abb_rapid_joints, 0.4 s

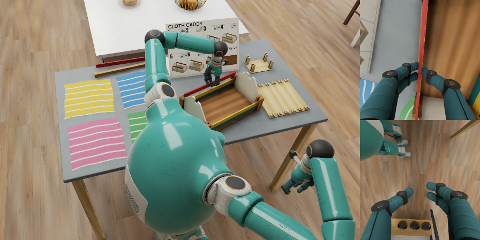R joints 81 100 -44 135 122 -98 67, 261 -295 1118, -1 0 -100, 99 -11 -1, 26, tips 0 -22 146, 12 21 146, -12 21 147. L joints 67 89 -60 110 92 -88 132, 396 398 975, 0 9 -100, 8 -99 -9, 0, tips 0 9 145, 12 -8 147, -12 -8 146. Torso joints 489. Base. Camera -376 -515 2090, 35 53 -77, 87 -50 5
T_ROB_R: MoveAbsJ [80.8,99.8,-43.9,134.9,121.5,-98.4,66.9], vmax, fine, tool0;
T_ROB_R: g_MoveTo 26.0;
T_ROB_R: Set_thumb [0.0,-22.2,145.6];
T_ROB_R: Set_index [11.5,20.7,146.5];
T_ROB_R: Set_middle [-11.5,21.2,147.0];
T_ROB_L: MoveAbsJ [66.6,89.0,-59.9,110.5,91.9,-87.9,132.4], vmax, fine, tool0;
T_ROB_L: g_MoveTo 0.0;
T_ROB_L: Set_thumb [0.0,9.0,145.1];
T_ROB_L: Set_index [11.5,-7.7,147.0];
T_ROB_L: Set_middle [-11.5,-8.2,146.2];
Set_torso [489.1];
Set_base [0.0,0.0,0.0];

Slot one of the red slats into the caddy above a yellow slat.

T_ROB_R: g_MoveTo 26.2;
T_ROB_R: Set_thumb [0.0,-22.3,145.6];
T_ROB_R: Set_index [11.5,20.8,146.4];
T_ROB_R: Set_middle [-11.5,21.1,147.0];
T_ROB_L: MoveAbsJ [66.0,88.8,-60.1,110.7,91.4,-87.3,132.7], vmax, fine, tool0;
T_ROB_L: Set_thumb [0.0,-12.7,133.5];
T_ROB_L: Set_index [11.5,11.4,137.3];
T_ROB_L: Set_middle [-11.5,10.6,136.4];
Set_base [0.1,0.0,0.0];
